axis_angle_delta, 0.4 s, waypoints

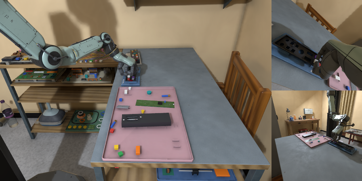R 600 354 834, 2 -1 -100, 95 -32 2, 1, tips 22 41 129, 24 70 131, 8 52 82, -14 49 74. Camera 433 -659 1359, 17 84 -52, 98 -22 -3

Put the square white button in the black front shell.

position: 0.0 0.0 -0.5; rotation: 0.01 0.01 -1.00 2.0; gripper: 0.0; thumb: 0.0 0.3 -0.1; index: 0.0 -0.3 -0.1; middle: 0.0 0.0 0.0; ring: 0.0 0.0 0.1
